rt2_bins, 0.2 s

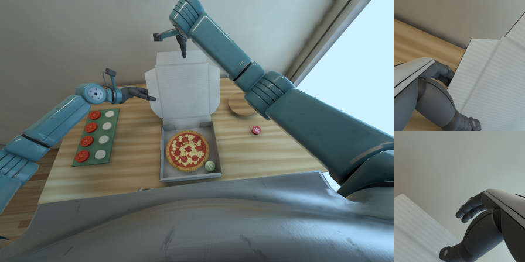R 667 -16 1100, 28 0 -96, 96 -1 28, 61, tips 15 9 124, 21 85 125, 4 85 126. L 555 144 954, -3 -90 -42, -82 -22 52, 69, tips 15 -5 124, 22 -88 125, 4 -89 125. Base. Camera 110 -7 1415, 47 -5 -88, -11 -99 0

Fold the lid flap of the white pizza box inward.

0 133 128 111 128 128 128 153 128 133 128 128 123 128 128 122 128 128 128 128 128 128 128 72 128 128 128 128 128 128 128 128 128 128 128 128
